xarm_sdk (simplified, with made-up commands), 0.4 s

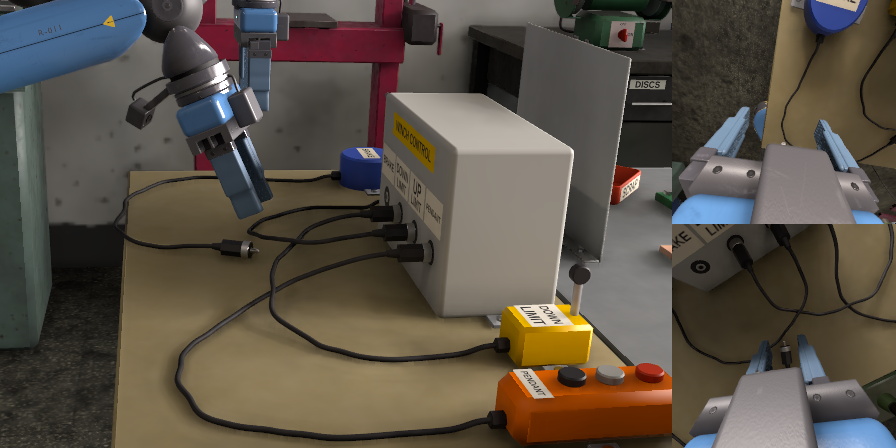R 541 -238 932, 40 -15 -90, -35 -94 0, 38. L 581 92 982, 0 0 -100, 0 -100 0, 94. Base. Camera 414 -1226 1250, 21 92 -33, 98 -20 5
right.set_servo_cartesian([540.6, -237.6, 932.4, -179.9, -25.5, -20.7])
right.set_gripper_position(346)
left.set_servo_cartesian([581.2, 92.5, 981.6, 180.0, 0.0, 0.1])
left.set_gripper_position(850)
base.move(0.0, 0.0, 0.0)

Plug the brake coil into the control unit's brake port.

right.set_servo_cartesian([520.6, -225.0, 904.3, -179.8, -25.0, -22.8])
left.set_servo_cartesian([581.5, 92.2, 981.3, 180.0, 0.0, 0.1])
